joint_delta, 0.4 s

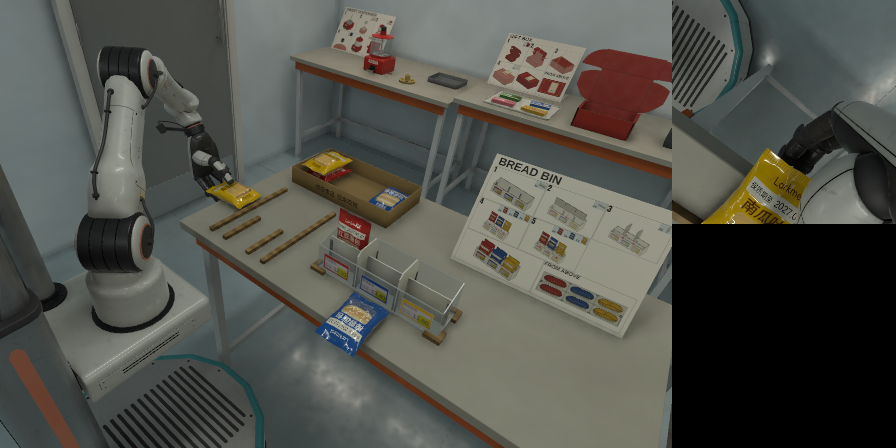R joints -42 37 87 -54 95 -69, 500 208 17, 4 -94 -34, -2 34 -94, 52, tips 21 30 176, 34 103 178, 9 103 178, -14 57 94, -30 56 84. Torso joints 387. Base. Camera -212 -718 723, 67 46 -59, 61 -79 7

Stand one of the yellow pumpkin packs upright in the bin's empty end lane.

R501498502500500500488t500508500i500491500m500492500r500500501l500500500 B500500500
